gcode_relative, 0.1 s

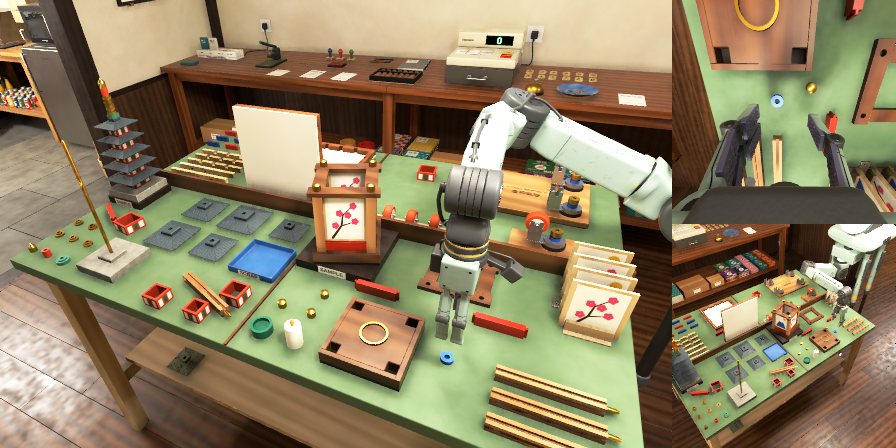R 617 293 98, 0 -1 -100, -11 -99 1, 62. Base. Camera 615 829 642, 30 -77 -56, -94 -33 -5

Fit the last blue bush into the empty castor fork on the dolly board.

G91 G1 X0.2 Y1.4 Z-3.3
